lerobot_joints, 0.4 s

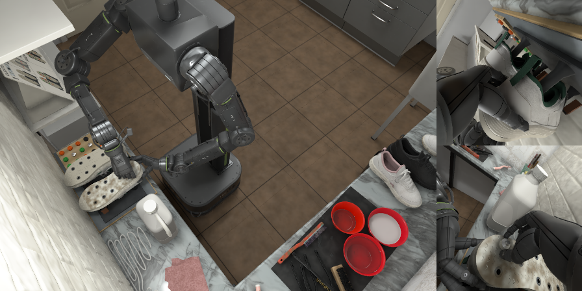R joints 62 13 -96 93 59 -44 12, 396 123 184, -7 -1 -100, 26 97 -3, 12, tips 9 22 105, 17 56 106, 6 38 58, -9 35 52, -18 34 47. L joints -20 19 -26 89 -10 32 -77, 390 93 124, 100 0 7, 0 100 0, 66, tips 13 7 104, 18 -69 106, 3 -73 106, -10 -75 102, -23 -72 92. Torso joints 862. Base. Camera 463 710 1271, -32 -37 -87, -76 65 0
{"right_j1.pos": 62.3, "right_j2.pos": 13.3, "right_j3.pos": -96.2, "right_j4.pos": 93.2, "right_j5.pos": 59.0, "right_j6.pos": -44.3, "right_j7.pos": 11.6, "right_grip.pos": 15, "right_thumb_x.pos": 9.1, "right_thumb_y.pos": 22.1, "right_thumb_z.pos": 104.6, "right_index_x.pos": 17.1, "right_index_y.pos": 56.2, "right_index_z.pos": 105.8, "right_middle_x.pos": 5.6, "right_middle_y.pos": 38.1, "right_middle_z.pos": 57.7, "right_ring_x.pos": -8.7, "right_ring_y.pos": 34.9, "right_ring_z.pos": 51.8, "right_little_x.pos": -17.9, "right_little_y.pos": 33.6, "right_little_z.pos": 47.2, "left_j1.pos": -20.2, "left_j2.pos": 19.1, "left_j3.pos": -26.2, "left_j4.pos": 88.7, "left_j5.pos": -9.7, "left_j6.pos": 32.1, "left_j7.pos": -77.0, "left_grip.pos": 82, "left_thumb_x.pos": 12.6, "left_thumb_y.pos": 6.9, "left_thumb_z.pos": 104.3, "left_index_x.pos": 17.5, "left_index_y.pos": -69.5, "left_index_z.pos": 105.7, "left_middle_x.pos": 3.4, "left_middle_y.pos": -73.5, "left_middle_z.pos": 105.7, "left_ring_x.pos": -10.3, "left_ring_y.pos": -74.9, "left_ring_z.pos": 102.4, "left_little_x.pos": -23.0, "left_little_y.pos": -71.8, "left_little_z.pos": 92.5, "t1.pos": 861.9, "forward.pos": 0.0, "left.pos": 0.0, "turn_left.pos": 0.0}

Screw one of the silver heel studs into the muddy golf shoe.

{"right_j1.pos": 62.3, "right_j2.pos": 13.2, "right_j3.pos": -96.2, "right_j4.pos": 93.2, "right_j5.pos": 59.0, "right_j6.pos": -44.3, "right_j7.pos": 11.6, "right_grip.pos": 0, "right_thumb_x.pos": 8.3, "right_thumb_y.pos": 37.5, "right_thumb_z.pos": 102.7, "right_index_x.pos": 20.6, "right_index_y.pos": 40.6, "right_index_z.pos": 102.8, "right_middle_x.pos": 5.6, "right_middle_y.pos": 38.1, "right_middle_z.pos": 57.7, "right_ring_x.pos": -8.7, "right_ring_y.pos": 34.9, "right_ring_z.pos": 51.7, "right_little_x.pos": -17.5, "right_little_y.pos": 33.6, "right_little_z.pos": 47.3, "left_j1.pos": -20.1, "left_j2.pos": 19.1, "left_j3.pos": -26.2, "left_j4.pos": 88.7, "left_j5.pos": -9.6, "left_j6.pos": 32.1, "left_j7.pos": -76.9, "left_grip.pos": 63, "left_thumb_x.pos": 10.8, "left_thumb_y.pos": -26.1, "left_thumb_z.pos": 106.3, "left_index_x.pos": 17.1, "left_index_y.pos": -52.6, "left_index_z.pos": 103.6, "left_middle_x.pos": 4.2, "left_middle_y.pos": -58.6, "left_middle_z.pos": 103.5, "left_ring_x.pos": -10.5, "left_ring_y.pos": -70.0, "left_ring_z.pos": 102.2, "left_little_x.pos": -22.5, "left_little_y.pos": -69.8, "left_little_z.pos": 92.4, "t1.pos": 861.9, "forward.pos": 0.0, "left.pos": -0.1, "turn_left.pos": 0.0}
